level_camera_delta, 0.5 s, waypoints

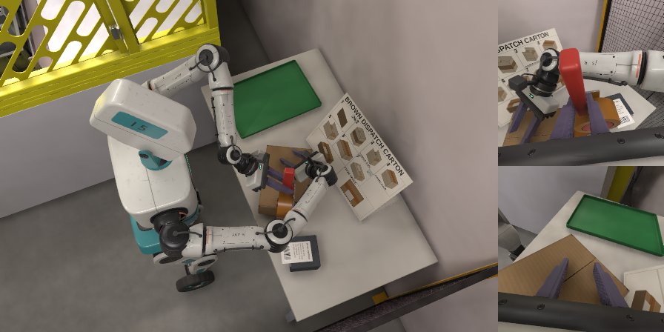R 142 1543 681, -43 68 59, 80 -1 60, 52. L 122 1364 488, 76 62 -19, -14 -14 -98, 22. Base. Camera 1664, -1 92 38, 100 1 0

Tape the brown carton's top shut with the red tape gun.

R499503498498500499500 L506508539498499502490 B500500500
